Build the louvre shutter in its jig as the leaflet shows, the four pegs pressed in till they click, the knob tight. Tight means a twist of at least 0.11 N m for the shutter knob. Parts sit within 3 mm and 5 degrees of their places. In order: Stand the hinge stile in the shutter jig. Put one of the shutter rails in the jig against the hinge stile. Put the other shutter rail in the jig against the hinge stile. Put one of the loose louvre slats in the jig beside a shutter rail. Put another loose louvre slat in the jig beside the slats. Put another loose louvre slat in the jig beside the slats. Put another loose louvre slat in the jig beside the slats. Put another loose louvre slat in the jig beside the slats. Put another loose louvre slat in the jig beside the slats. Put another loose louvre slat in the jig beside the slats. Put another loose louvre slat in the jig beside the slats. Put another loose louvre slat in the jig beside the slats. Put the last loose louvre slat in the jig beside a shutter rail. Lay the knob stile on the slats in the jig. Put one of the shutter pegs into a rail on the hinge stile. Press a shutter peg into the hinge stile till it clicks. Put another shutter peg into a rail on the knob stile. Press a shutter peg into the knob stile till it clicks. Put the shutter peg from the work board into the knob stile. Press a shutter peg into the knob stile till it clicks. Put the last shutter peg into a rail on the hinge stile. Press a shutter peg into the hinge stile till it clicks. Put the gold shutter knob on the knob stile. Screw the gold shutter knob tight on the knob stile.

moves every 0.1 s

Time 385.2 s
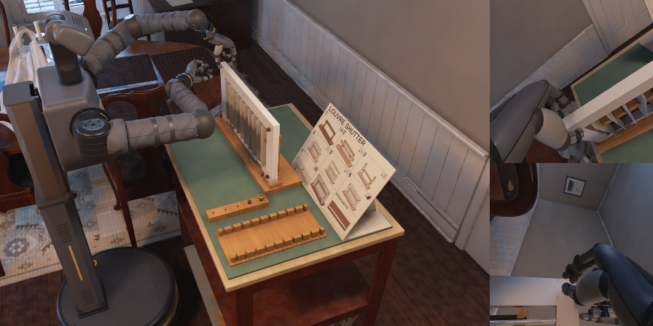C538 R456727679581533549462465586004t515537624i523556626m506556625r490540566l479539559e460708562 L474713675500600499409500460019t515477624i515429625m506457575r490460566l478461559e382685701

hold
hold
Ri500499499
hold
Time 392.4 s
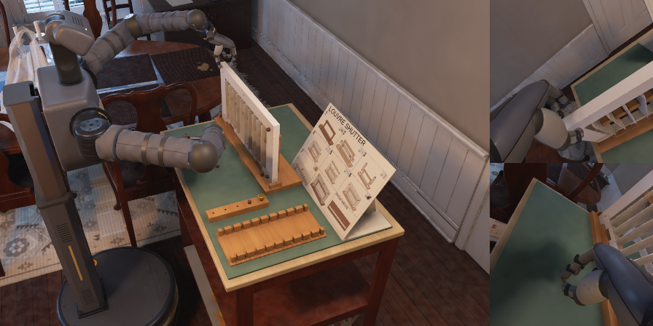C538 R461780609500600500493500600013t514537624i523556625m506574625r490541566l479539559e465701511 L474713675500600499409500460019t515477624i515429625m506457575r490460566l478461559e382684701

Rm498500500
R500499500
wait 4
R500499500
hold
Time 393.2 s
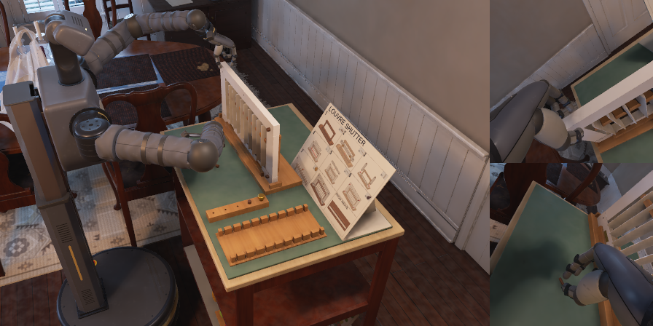C538 R461778608500600500493500600013t514537624i523556625m504574625r490541566l479539559e465700511 L474713675500600499409500460019t515477624i515429625m506457575r490460566l478461559e382684701

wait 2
Li500499501
Lt500507502i499491502
Lt501517502i500482501
Lt501527500i500473499
Lt501524498i501476497
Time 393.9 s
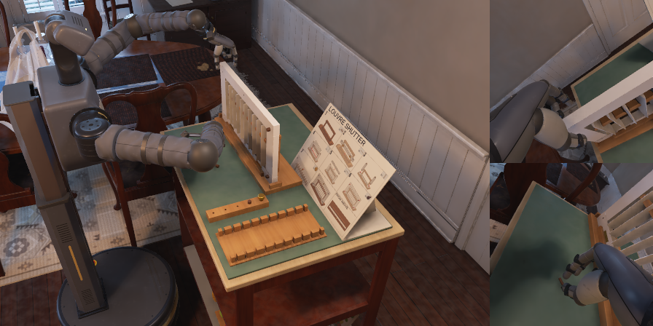C538 R461778608500600500493500600013t514537624i523556625m504574625r490541566l479539559e465700511 L474713675500600499409500460044t515493626i514411627m506457575r490460566l478461559e382684701

Li501484497
Lt500509499i501493498
Lt500506499i500497499
hold
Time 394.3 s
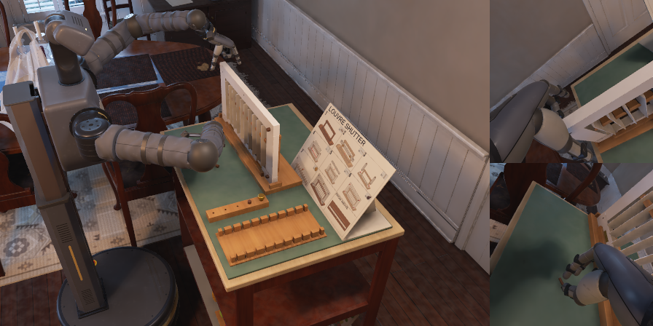C538 R461778608500600500493500600013t514537624i523556625m504574625r490541566l479539559e465700511 L474713675500600499409500460070t515511624i515395624m506457575r490460566l478461559e382684701

hold
hold
hold
R503489496501505499500 L491495491500500498500t500495501i500511502
R507477490502510499500 L481492481500499495500t500489501i500517498
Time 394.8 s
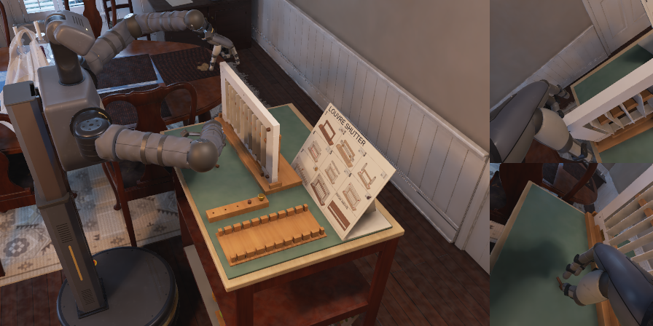C538 R462775608500600501498499600013t514537624i523556625m504574625r490541566l479539559e465699509 L472712672502600499409502459065t515509624i515401625m506457575r490460566l478461559e381684702

R511467482502514498500 L472500471501496493500t500487501i500516497
R515462476503517498500e488482469 L469513463501492492500t500489498i500512488
R519461474504519497500 L475525460501490493500t500490493i501512485
R520463474504519496500 L483532461501489495500t500488485i501511488
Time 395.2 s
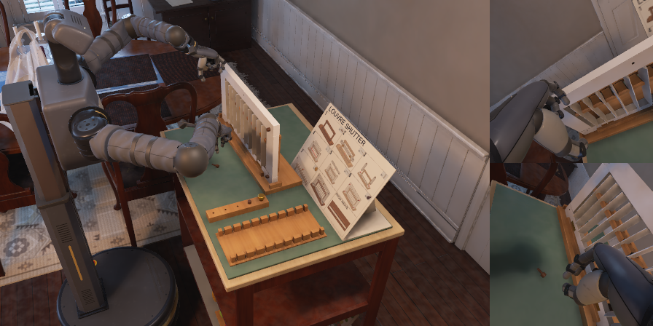C538 R469759598505600506524493597013t514537624i523556625m504574625r490541566l479539559e460693496 L461719657513599502415513449039t516493620i516422611m506457575r490460566l478461559e378685703

R519465474503518496500 L491538462500489497500t500489485i501510494
R518465475503517496500 L496540463500490499500t501489489i501509499e532510479
R517465476504517496500 L499541465500491500500t501488495i501511500e534512475
R516465477504518495500 L501541466500491501500t501490498i501506500e535517472
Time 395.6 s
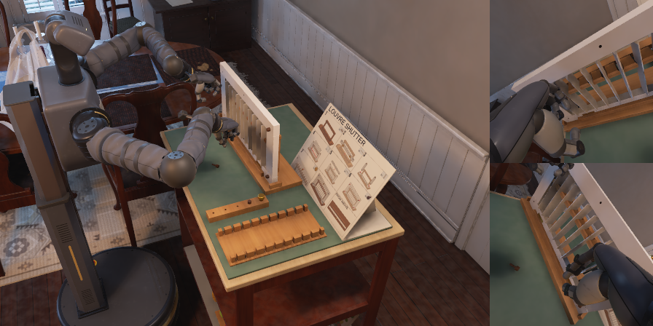C538 R477744587513599509548485587013t514537624i523556625m504574625r490541566l479539559e452690483 L460736641515599505424515437018t517478607i517434608m506457575r490460566l478461559e391690695

R515464477504518495500 L503542467499492503500t501490499i501505499e533519470
R515464477504518496500e485493482 L504543468499493504500
R515463476505518496500e485492484 L504544469499493504500i500501500
R515463475505518496500 L504544470498493504500t499504499i500503499m500500499r500500499
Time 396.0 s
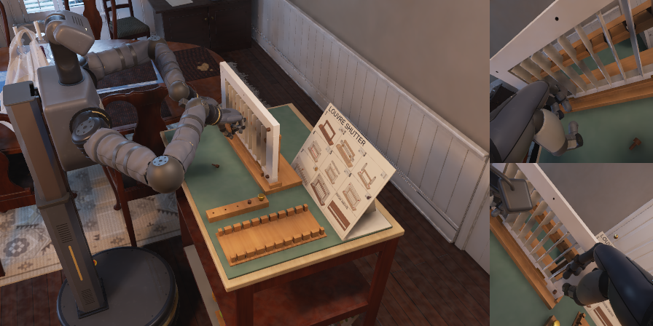C538 R484728577522597512568476569013t514537624i523556625m504574625r490541566l479539559e446688475 L462755627509600505431509429009t518470606i518436608m506457575r490460566l478461559e405699682

R515462473504518496500 L503545471498493504500t500501500i500501500m500499500
R515460472504517497500 L503545472498493504500t500501500
R514461471505518498500 L503546474498492504500t500497499i500502499m500500498r500500498l501500498
R513465472505518499500 L502546477497491504500t500499500i499500500m500501500r500500501l501500500
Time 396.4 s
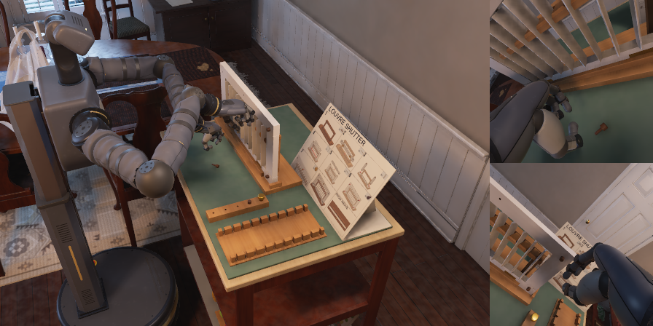C538 R491711565529595512583468546013t514537624i523556625m504574625r490541566l479539559e440687469 L463775616502600502439503421009t517471606i518438607m506456573r490460565l479461558e412713668

R509478480504515499500 L500540484498492502500t500498499i500502499m500500499r500500499e505524477
R505490490503511499500 L500530492499493501500t500499501i500499501m500500501r500500501l500500501
R502497497 L500516497
Lm500500501
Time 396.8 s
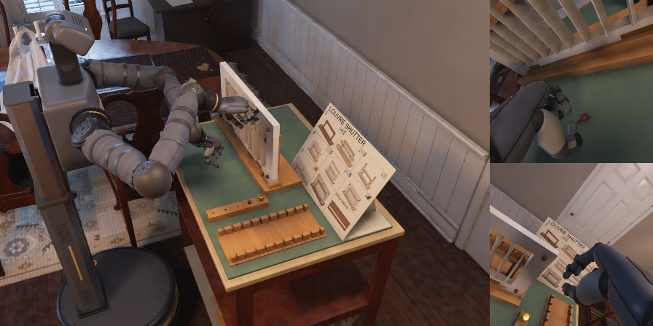C538 R494707560532594512588466534013t514537624i523556625m504574625r490541566l479539559e439686468 L463786612500600500446500416008t517470606i518438608m506457574r490460566l479461559e414721661

R499500500500500500500 Li500499500
R499500500
hold
hold
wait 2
